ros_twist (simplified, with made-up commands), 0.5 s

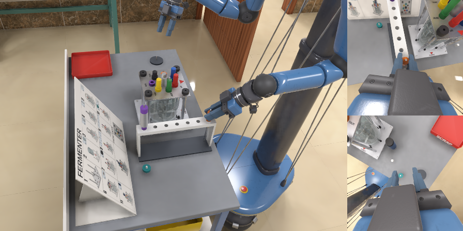R 474 -302 228, 33 27 -90, 64 -77 0, 40. L 415 186 174, 67 -23 -71, -33 -95 0, 17. Base. Camera 778 896 959, -21 -66 -72, -97 24 7

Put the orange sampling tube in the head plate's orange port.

right_twist: {linear: {x: 0.000, y: 0.000, z: 0.000}, angular: {x: 0.00, y: 0.00, z: 0.00}}
right_gripper: {position: 0.040}
left_twist: {linear: {x: 0.000, y: 0.000, z: 0.123}, angular: {x: 0.00, y: 0.00, z: 0.00}}
left_gripper: {position: 0.000}
cmd_vel: {linear: {x: 0.000, y: 0.000}, angular: {z: 0.000}}
